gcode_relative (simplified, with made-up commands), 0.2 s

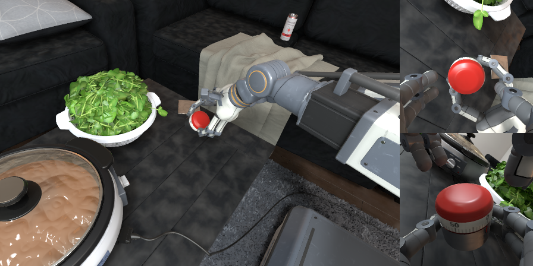R 681 -23 93, 40 89 -23, 80 -21 57, 55, tips 0 -37 145, 12 35 146, -12 35 147. L 643 -5 153, 55 -13 -82, 47 -76 44, 73, tips 0 46 146, 12 -44 147, -12 -44 147. Camera 410 446 585, 34 -62 -70, -81 -57 12

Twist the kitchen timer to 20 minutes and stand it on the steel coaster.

T1 G91 G1 X0.0 Y0.0 Z0.0 A0.0 B0.0 C0.0 S40.6
T2 G91 G1 X7.3 Y-3.5 Z-14.0 A0.0 B-0.4 C-0.5 S72.8
